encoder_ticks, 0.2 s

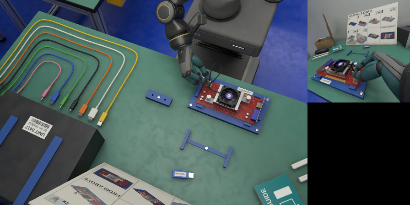R joints 19 2 2 139 91 52 -68, 424 75 47, 3 80 -59, 100 -2 1, 0, tips 12 32 104, 15 44 106, 5 37 55. Torso joints 383. Base. Camera 845 165 801, -36 -24 -90, -41 91 -8
2270,2065,2068,3625,3079,2638,1275,0,12,32,104,15,44,106,5,37,55,383,0,0,2048

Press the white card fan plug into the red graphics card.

2269,2078,2068,3632,3082,2642,1261,0,14,39,102,16,35,103,5,37,55,383,0,0,2048
